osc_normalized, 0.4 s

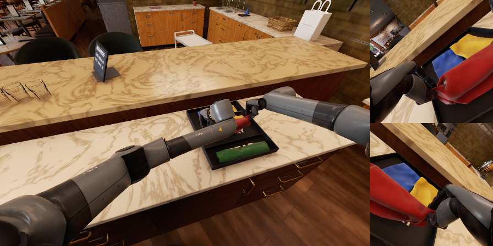R 741 -277 101, -1 0 -100, 92 38 -1, 0, tips 15 35 123, 24 48 124, 6 47 124, -13 48 121. L 649 -62 104, 0 0 -100, -92 -38 0, 0, tips 16 -34 124, 24 -52 125, 6 -50 126, -13 -47 121. Base. Head 6 46. Camera 131 7 646, 69 7 -72, 10 -100 0

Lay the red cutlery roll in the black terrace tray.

[0.022, -0.061, -0.071, 0.000, 0.000, 0.000, 1.00, 0.000, 0.000, 0.000, 0.000, 0.000, 0.000, 0.000, 0.000, 0.000, 0.000, 0.000, 0.000, 0.024, -0.059, -0.076, 0.000, 0.000, 0.000, 1.00, 0.000, 0.000, 0.000, 0.000, 0.000, 0.000, 0.000, 0.000, 0.000, 0.000, 0.000, 0.000, 0.000, 0.000, 0.000, 0.000, 0.000]
